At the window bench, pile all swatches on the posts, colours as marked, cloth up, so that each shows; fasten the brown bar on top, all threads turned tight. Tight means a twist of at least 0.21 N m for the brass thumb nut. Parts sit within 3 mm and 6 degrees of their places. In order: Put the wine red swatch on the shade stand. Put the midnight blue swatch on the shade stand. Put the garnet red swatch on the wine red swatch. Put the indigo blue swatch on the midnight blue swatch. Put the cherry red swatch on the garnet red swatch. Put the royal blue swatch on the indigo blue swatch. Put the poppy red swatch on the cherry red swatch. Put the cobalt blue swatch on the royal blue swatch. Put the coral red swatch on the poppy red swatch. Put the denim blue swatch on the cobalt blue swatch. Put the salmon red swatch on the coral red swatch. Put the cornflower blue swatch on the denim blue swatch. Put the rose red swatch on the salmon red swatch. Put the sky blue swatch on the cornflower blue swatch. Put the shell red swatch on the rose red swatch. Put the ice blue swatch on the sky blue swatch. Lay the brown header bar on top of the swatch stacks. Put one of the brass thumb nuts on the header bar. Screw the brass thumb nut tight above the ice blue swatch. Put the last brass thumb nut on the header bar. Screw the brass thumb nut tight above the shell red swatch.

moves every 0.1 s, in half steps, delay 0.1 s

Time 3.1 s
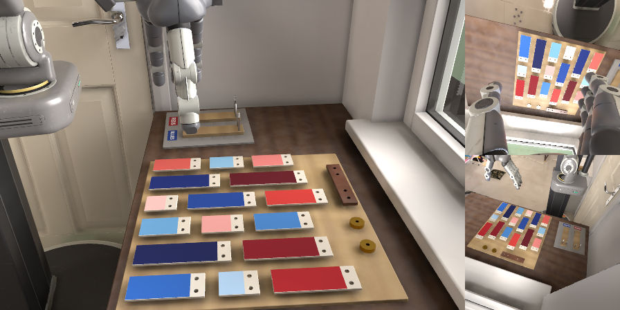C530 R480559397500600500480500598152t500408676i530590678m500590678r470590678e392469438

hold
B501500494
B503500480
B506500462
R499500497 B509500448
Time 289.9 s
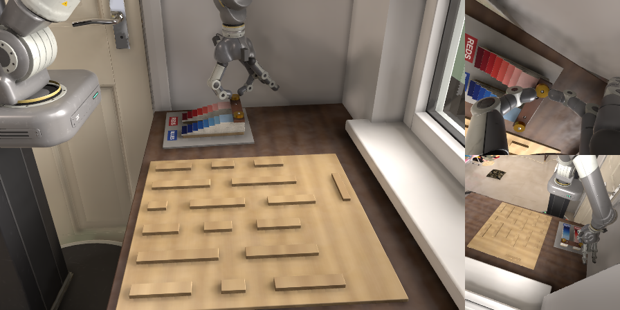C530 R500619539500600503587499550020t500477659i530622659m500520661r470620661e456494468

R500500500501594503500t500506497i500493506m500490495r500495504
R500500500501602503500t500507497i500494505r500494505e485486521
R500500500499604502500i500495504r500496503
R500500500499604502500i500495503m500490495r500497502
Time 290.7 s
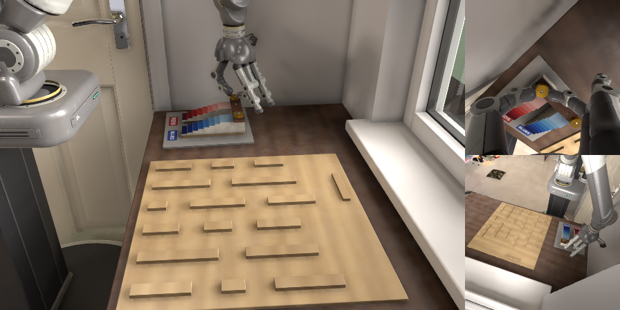C530 R500619538500600502575501433020t500477658i530604673m500520660r470609669e450488477

hold
Rt500504498i500504498m500493497
R500500500500492500500t500501499i500502499m500498499r500501499e506504492
R500500500500454500500t500499500i500501500m500501500e513510482
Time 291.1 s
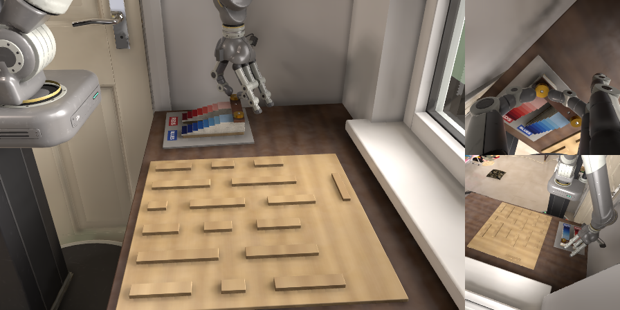C530 R500619538500600502575501434020t500477658i530603673m500520660r470607671e450488477

R502500501501412498500t500497500m500503500
R500500500501396498500
R500500500499396497500t500498500i500510493r500508495
R500500500499396497500i500514490r500512491e519518471
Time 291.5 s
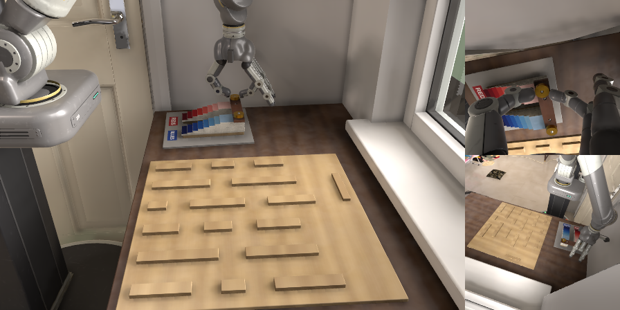C530 R500619539500600503600500492024t500475658i530603673m500522660r470608670e453491473

R499500502501400498500i500514490r500512491
R501500498501432498500i500513490r500509492
R500500500500474500500i500509493r500506495
Rt500501500r500503497
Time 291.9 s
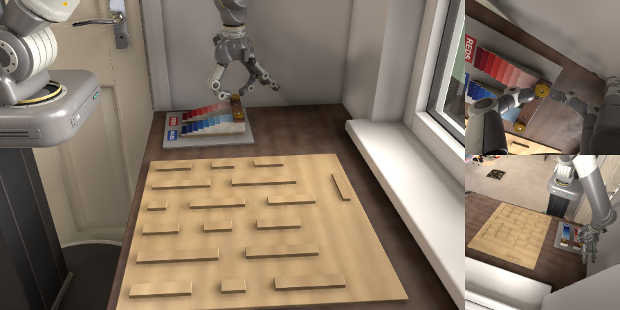C530 R500619538500600503586498551025t500474658i530621661m500523660r470621660e456494468

Ri500502498r500505496
Rt500503500i500501499m500497500r500503497
Rt500505500i500501499m500495500
Rm500495500
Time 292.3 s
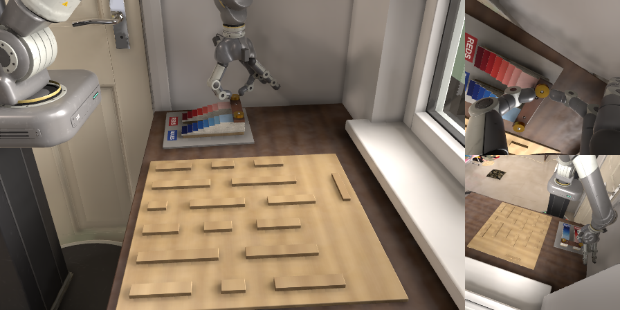C530 R500619539500600503586499550024t500475658i530622659m500522660r470624658e456494468

R500500500500502500500t500504500m500495500
R500500500500506500500t500501499m500496498r500499501
R500502500500536500500t500503497i500498501m500493495r500493506
R500502500499576502500t500505496i500494505m500490494
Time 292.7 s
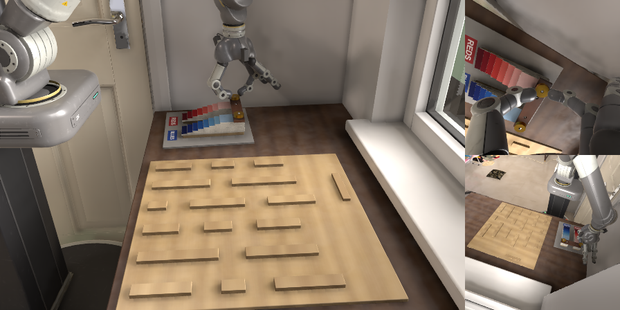C530 R500619539500600503587499549019t500477659i530623659m500520661r470625657e456494468

R501500498499598502500i500492507r500492506e488486521
R499500497501602503500t500506497i500493505m500489495r500492506
R498500499501602503500i500495504r500492506
R498500499499604502500i500495503r500492505
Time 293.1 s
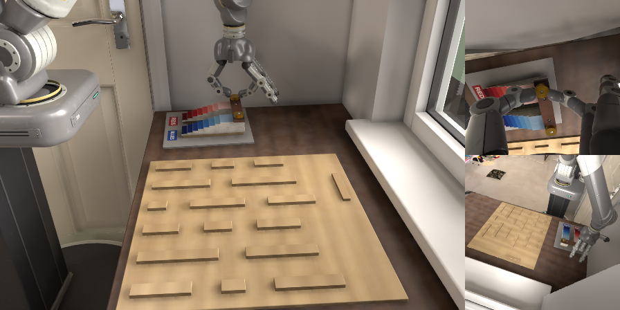C530 R500619539500600503597501474019t500477658i530612668m500519660r470614665e453491472

R498500499499580502500i500495503r500492505
R500500500500536500500i500495503r500492505
R500500500500508500500i500494503r500492505
Ri500495503r500492504
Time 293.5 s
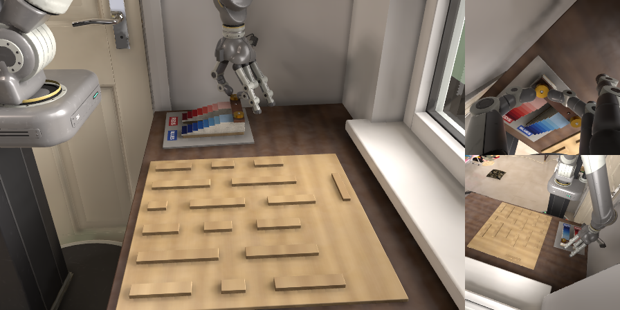C530 R500619538500600503574502433019t500477658i530606671m500519660r470604672e450488477

Ri500495502
Rt500503499i500499500m500495498r500499500
Rt500501500i500503498m500499500r500505498
R500500500500474500500t500498500i500504498m500502500r500505498
R500500500501430498500t500497500m500503500e514512476
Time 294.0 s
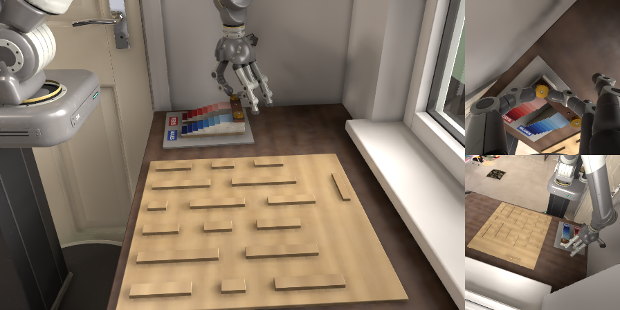C530 R500619538500600503575502433019t500477658i530602673m500519660r470600674e450488477

R500500500499402497500m500503500
R500500500499396497500i500507496r500507496
R499500502501396498500i500513491r500514491e519518471
R501500498501396498500t500500499i500515489r500514490
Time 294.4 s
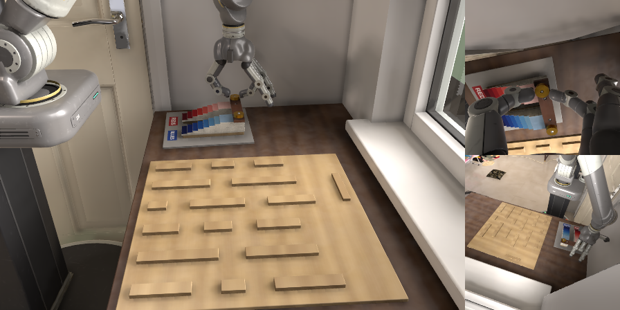C530 R500619539500600503600500492025t500474658i530606671m500522660r470604672e453491472

R501500498499412497500i500512491r500511492
R499500502498454499500i500508494r500509492
Ri500504496
Rr500504496
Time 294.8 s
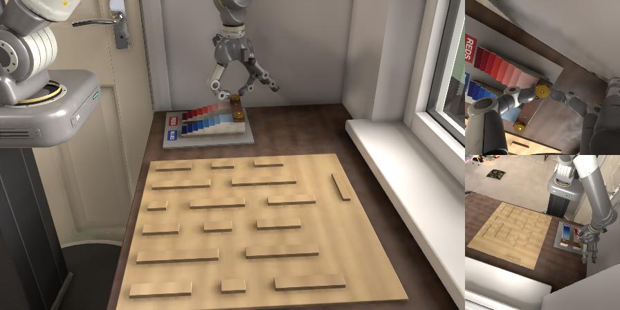C530 R500619539500600503587498549025t500474658i530622660m500523661r470619662e456494468

Ri500502498
Rt500505500i500504496m500494499r500502499
hold
Rm500495500
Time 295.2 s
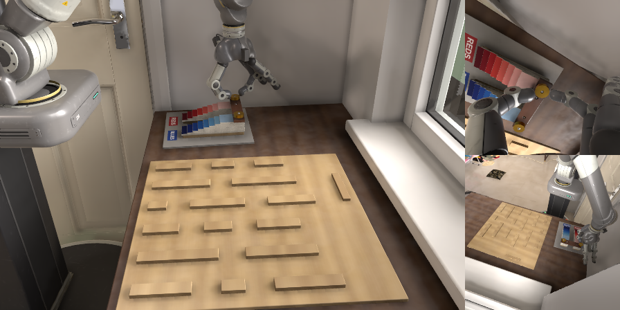C530 R500619539500600502586499550023t500475657i530621660m500521660r470625657e456494468

R500500500500502500500t500500499i500504496m500498499r500499501
R500502500500518500500t500502499i500502498m500494497r500497502
R500502500502556501500t500504497i500498501m500491495r500493506e495494506
R499500497501588503500t500505497i500495504m500490495r500493506
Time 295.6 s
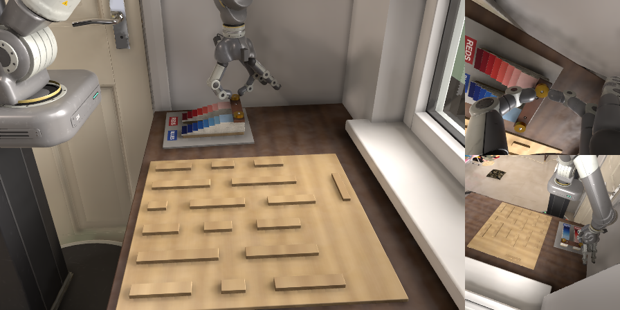C530 R500619539500600502589499545020t500476658i530620661m500520660r470624658e456494469

R499500497501602503500t500506497i500494504m500490495r500492506
R499500497499604502500i500496503r500492506
R499500497499604502500i500498501r500492506e484486523
R498500499501596503500r500492505
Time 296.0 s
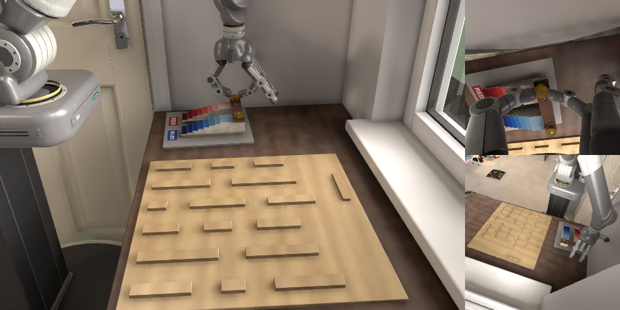C530 R500619539500600503597500474019t500477658i530609670m500519660r470614665e452490474

R498500499501558503500i500501499r500492505
R498500499499520502500r500492505
Ri500504498r500492504
hold
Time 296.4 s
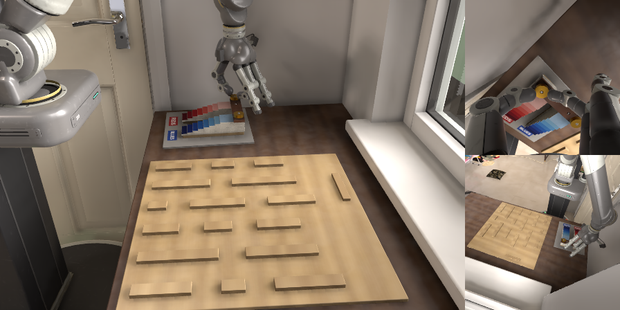C530 R500619538500600503574502433019t500477658i530604673m500519660r470605672e451489476

Rt500505498i500502498m500492497r500498501
R498500499500498500500t500502499i500499501m500497499r500503499
R498500499500490500500t500499500i500496503m500501500r500504498
R498500499501452498500t500497500i500495504m500502500
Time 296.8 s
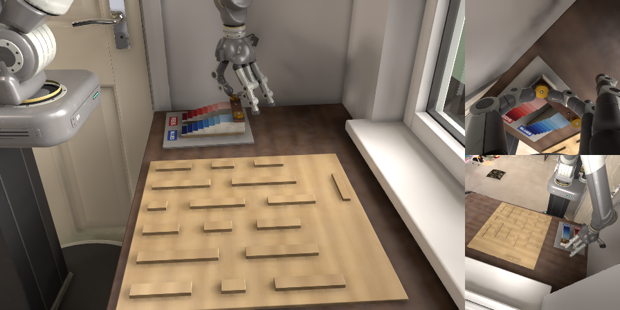C530 R500619538500600503574502433019t500477658i530606671m500519660r470601674e451489477

R500500500499412497500i500498501m500503500
R500500500499396497500e520516474
R499500502501396498500i500512492m500502500r500510494
R500500500501396498500t500501500i500514490r500515490
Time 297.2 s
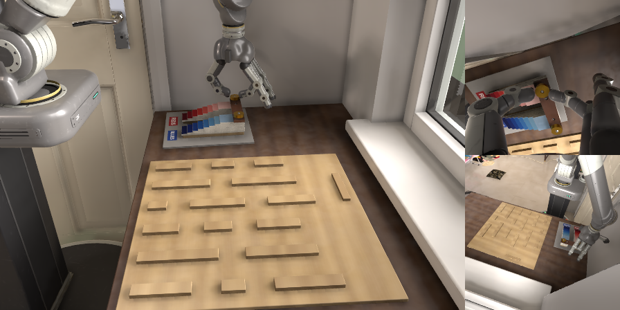C530 R500619539500600502598500482024t500474658i530603673m500522660r470603672e453491473

R500500500499400497500t500501500i500513491r500515489
R502500501499432497500i500512491r500512491e512514481
R500500500500474500500i500508493r500508494
Ri500505496
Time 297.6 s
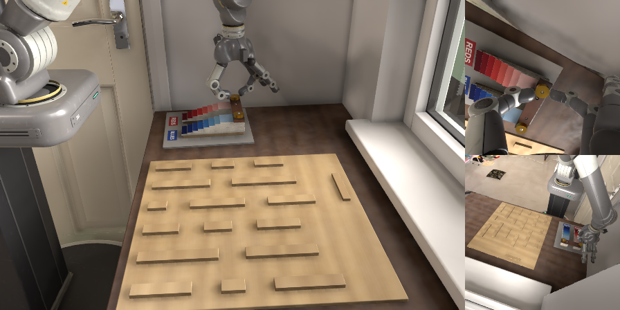C530 R500619539500600503589498546025t500475658i530617663m500523660r470618662e456494468

Ri500504496r500502498
Rt500503500i500504496m500497500
Rt500505500i500502498m500495500
Rm500495500
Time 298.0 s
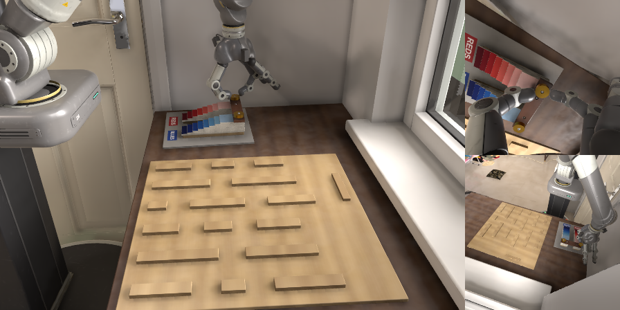C530 R500619539500600503586499551024t500475658i530624658m500522660r470624657e457495467

R500500500500502500500t500499500m500499500
R500500500500504500500t500501498i500498502m500496497r500498502
R500500500500536500500t500504497i500493506m500492495r500493506
R501500498499576502500t500506497i500493506m500490495
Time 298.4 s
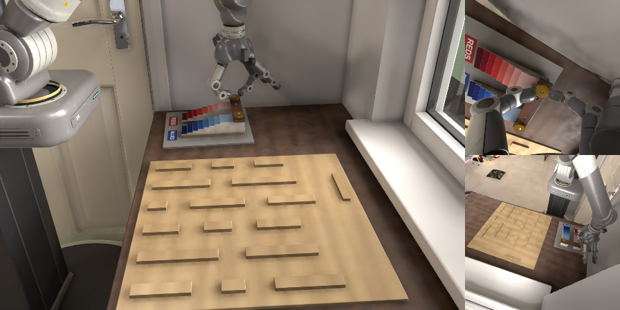C530 R500619539500600503587499549020t500477658i530624657m500520661r470625657e456494467

R501500498501598503500i500492506r500492506
R500500500501604503500i500492506r500492506e485484521
R498500499499604502500i500492506r500492506
R498500499499602502500i500492505r500492505
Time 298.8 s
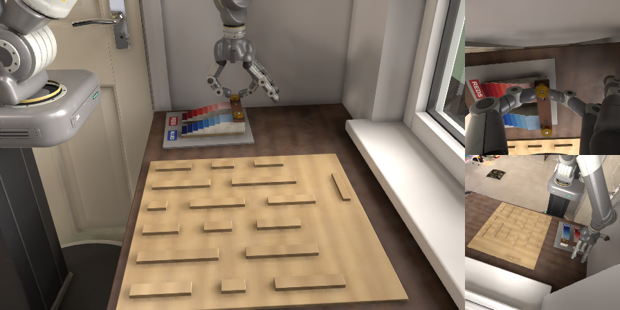C530 R500619539500600503599501483020t500477658i530615665m500520660r470615665e453491472

R500500500499580502500i500492505r500492505
R500500500499538502500i500492505r500492505
R500500500500508500500i500492505r500492505
hold
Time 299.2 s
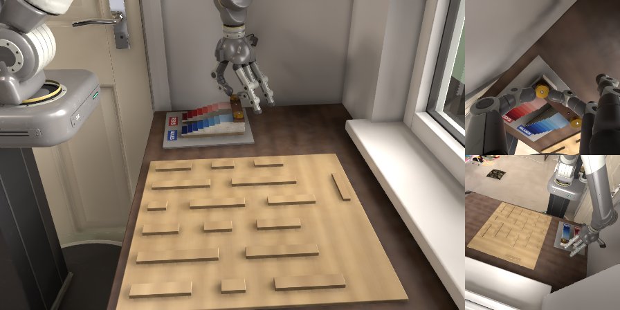C530 R500619538500600502574502433020t500477658i530605671m500520660r470605671e451489477

hold
R500500500500498500500t500503499i500499500m500495498r500499500
R500500500500490500500t500499500i500503499m500499500r500502499
R500500500501452498500t500498500m500502500e512510481
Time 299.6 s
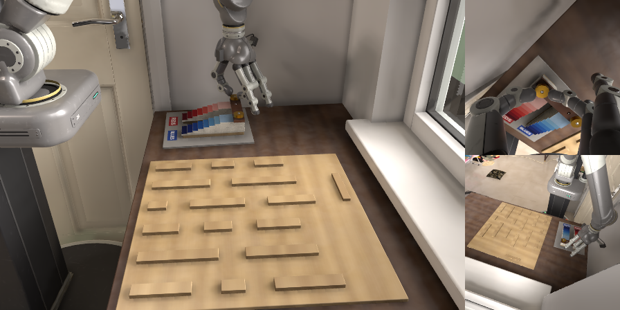C530 R500619538500600502575502433020t500477658i530599675m500520660r470599675e450489477

R500500500501414498500t500497500i500502499m500503500
R500500500501398498500t500498500
R500500500499396497500i500507495r500510493
R500500500499396497500i500516489r500514491e518518473
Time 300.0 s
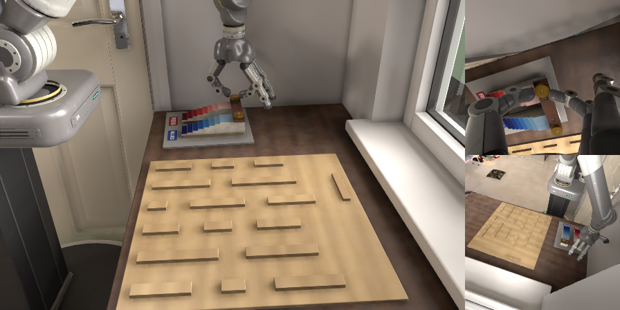C530 R500619539500600503598500482024t500475658i530602674m500522660r470602673e453491472

R500500500499398497500i500517488r500515490
R501500498501432498500i500513490r500513490
R500500500500476500500i500508493r500508493
Rt500501500r500505496
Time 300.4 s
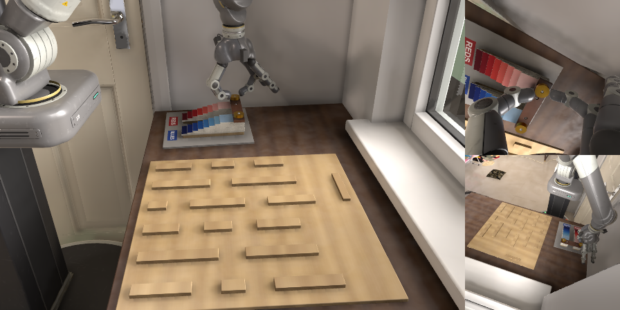C530 R500619539500600503587498549025t500474658i530620661m500523660r470619662e456494468

Rr500505496
Rt500503500i500502499m500497500
Rt500505500m500495500
Rm500495500
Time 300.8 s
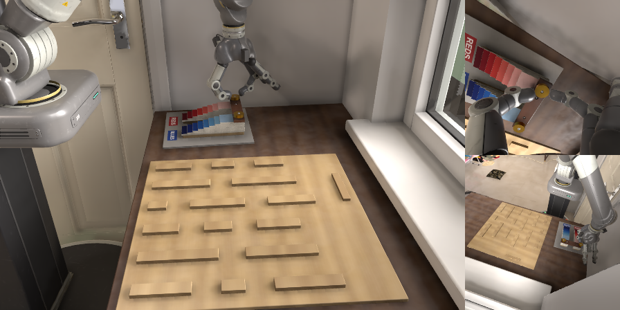C530 R500619539500600503587499550024t500475658i530625657m500522660r470624658e456494468

Rt500499500m500498500
R500500500500504500500t500501498i500500499m500496497r500501499
R500502500499536502500t500504497i500497502m500493496r500497502
R498500499501576503500t500506497i500494505m500490495r500493506
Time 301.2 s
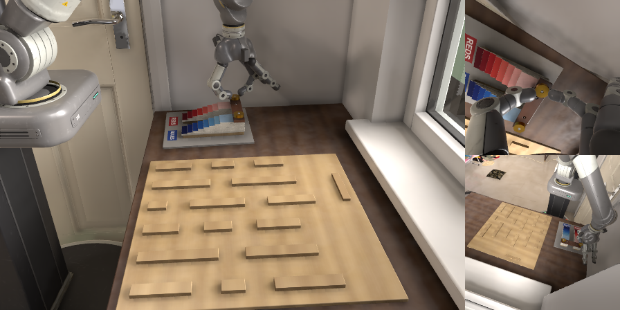C530 R500619539500600503587499549020t500476658i530622659m500520661r470623659e456494468

R498500499501598503500i500493505r500491507e487486518
R498500499499604502500i500495504r500493505
R500500500499604502500t500506497i500496502r500495504
R498500499499604502500i500499501r500494504e484486523
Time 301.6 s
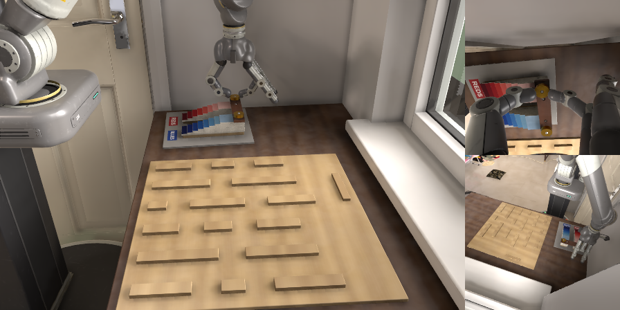C530 R500619539500600503600500494020t500477658i530611668m500520660r470614666e453491472

R500500500501580503500
R500500500500536500500i500495503
R500500500500508500500i500497502r500497502
hold
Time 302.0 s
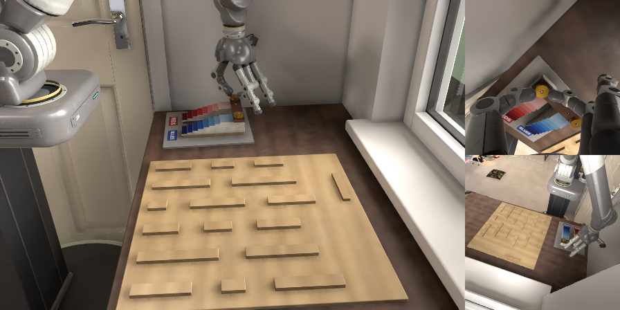C530 R500619538500600503575502433020t500477658i530608670m500520660r470607671e451489476

Ri500498501
Rt500503498i500499501m500495498
R500500500500498500500t500501500m500499500r500501499
R500500500500474500500t500498500i500501499m500502500
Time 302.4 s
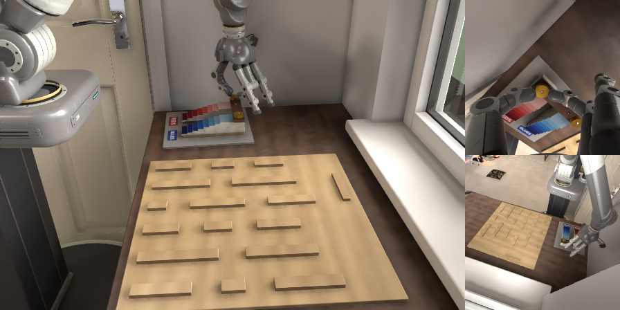C530 R500619538500600503575502433020t500477658i530605672m500520660r470605672e451489476

R500500500499430497500t500497500m500503500
R500500500499402497500
R500500500501396498500t500499500i500510493m500502500r500510494
R500500500501396498500i500514490r500514490e520518470
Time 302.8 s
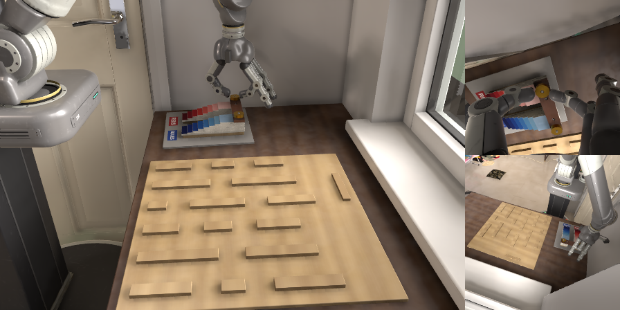C530 R500619538500600502596500473024t500474658i530605671m500522660r470606671e453491474

R500500500499396497500i500514490r500513490
R500500500499414497500i500510492r500510492
R500500500500454500500i500506495r500506495
Rr500504497
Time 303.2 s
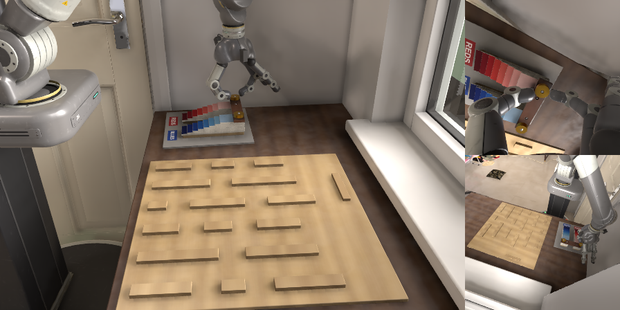C530 R500619539500600503587499549025t500474658i530622660m500523660r470622659e456494468

Ri500502498
Rr500501499
Rt500505500m500495500
hold
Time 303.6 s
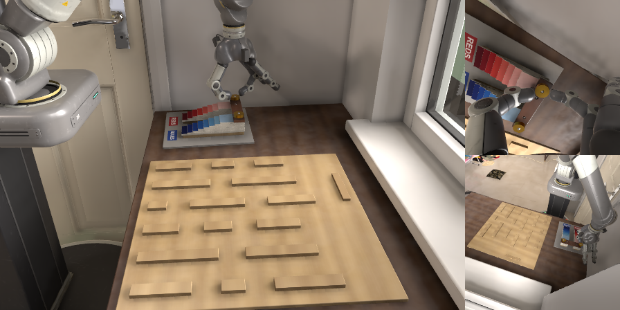C530 R500619539500600503586499551025t500474658i530622659m500523660r470623658e456494468

R500500500500502500500t500505500m500495500
Rt500499500m500499500
R500500500500518500500t500501498i500502498m500496497r500501499
R500500500500556500500t500503497i500499501m500492496r500497502e493494510
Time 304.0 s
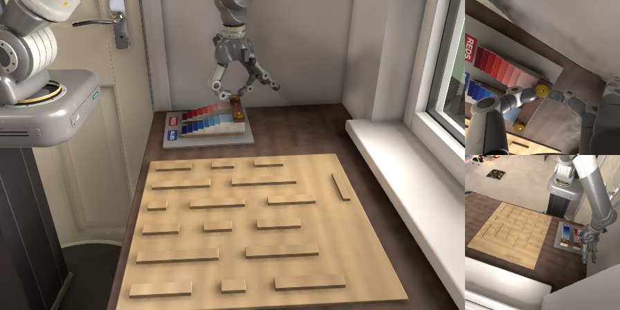C530 R500619538500600503588499548019t500477659i530621660m500520661r470623659e456494468

R497500501499588502500t500505497i500495504m500490495r500493506
R498500499501602503500i500492506r500492507
R498500499501604503500t500506497i500492506m500490495r500493505
R500500500501604503500i500492506r500494504e486486524
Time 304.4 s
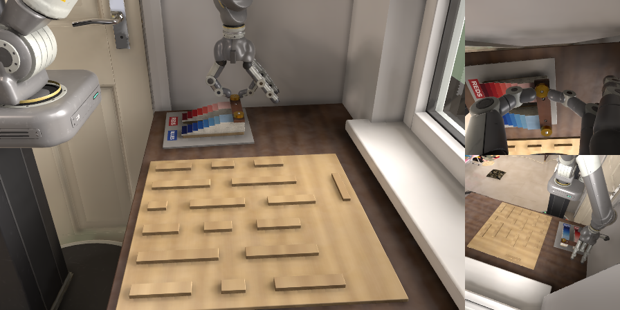C530 R500619538500600503599500483019t500477658i530615665m500519660r470614666e454492472

R499500502499596502500i500492505r500494504
R499500502499558502500i500495503r500494504
R499500502500520500500
R500500500500502500500i500496502r500496502
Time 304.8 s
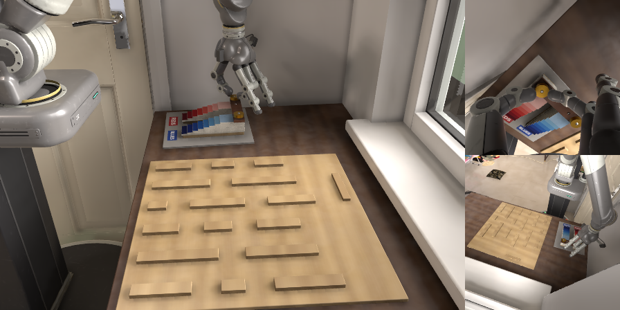C530 R500619538500600503575502434019t500477658i530606671m500519660r470607671e451489476

hold
Rt500505498m500492497r500499500
Rt500502499i500501499m500497499r500502499
R500500500500490500500t500499500i500503498m500501500
R501500503501452498500t500497500m500502500
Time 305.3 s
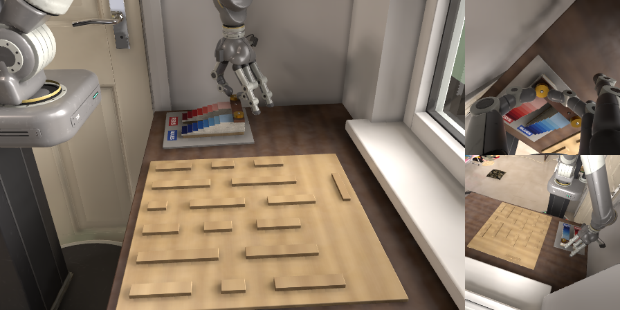C530 R500619538500600503574502433019t500477658i530603673m500519660r470604672e451489477

R502500501501414498500m500503500e517514475
R500500500499398497500
R500500500499394497500t500499500i500508495m500502500r500507495
R498500499499396497500i500513492r500513491e519520471
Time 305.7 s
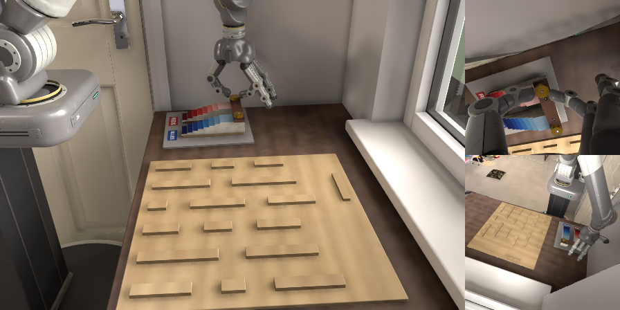C530 R500619539500600503598500482024t500474658i530605671m500522660r470605672e453491473

R500500500501400498500i500514490r500513490
R501500498500432500500i500510492r500511491
R500500500500474500500t500501500i500507494r500507494
Rr500505496
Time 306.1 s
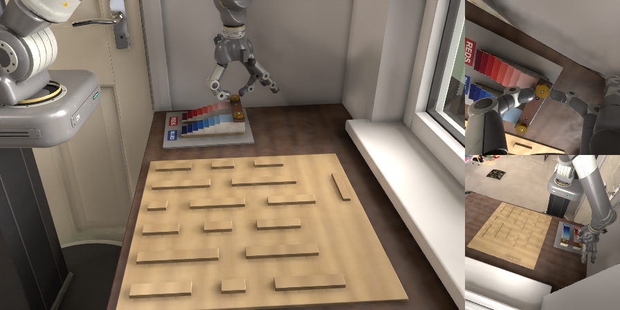C530 R500619538500600503587499549026t500474658i530620661m500523660r470619662e457495467

R500500500
Rt500503500i500501499m500497500r500502499
Rt500505500i500501499m500495500
Rm500495500
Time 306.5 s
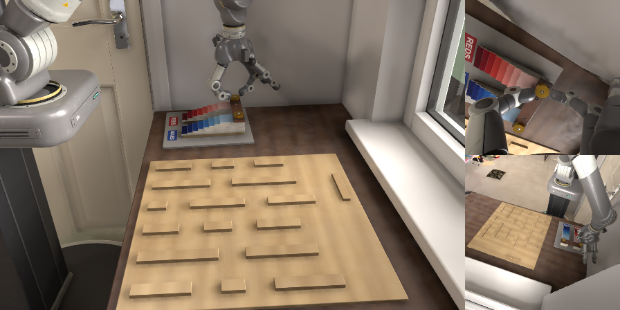C530 R500619539500600503586499551024t500475658i530624658m500522660r470625657e457495467

R500500500500502500500t500499500m500495500
R500500500500506500500t500501499i500499501m500496498
R500500500500536500500t500504497i500493506m500493496r500497502
R499500497499576502500t500506496m500491494r500493506
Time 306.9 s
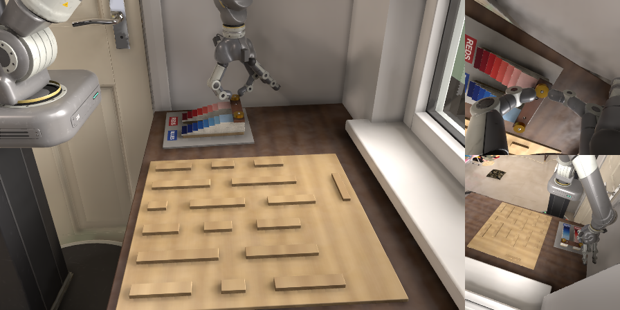C530 R500619539500600503587499549020t500476659i530624657m500520661r470623658e457495467

R499500497499598502500i500492506r500491507e488486521
R499500497501602503500t500507497i500492506m500489495r500493505
R499500497501602503500i500492506r500494504
R498500499499604502500i500492505r500493505
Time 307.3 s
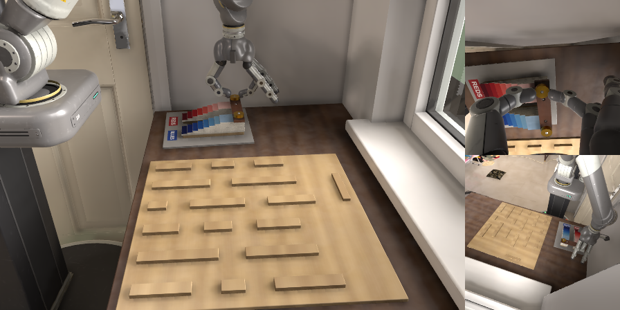C530 R500619539500600503600500494020t500477658i530616664m500520660r470614666e454492472

R498500499499580502500i500492505r500492505
R498500499499538502500i500492505r500495503
Ri500492505r500499501
Ri500493504r500498501
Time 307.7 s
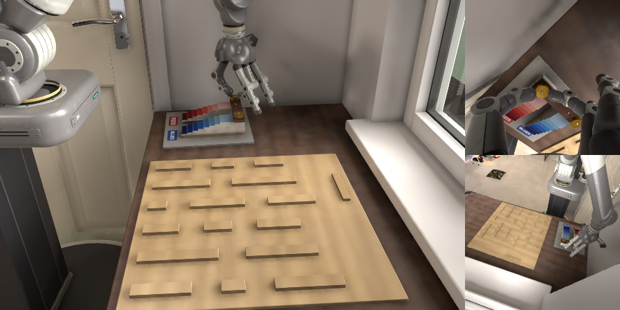C530 R500619539500600502574502433020t500477658i530605671m500520660r470604672e451489477

Rr500498501
Rt500503498i500500499m500494498r500499500
Rt500499500i500503498m500499500r500502499
R500500500501474498500t500498500m500502500
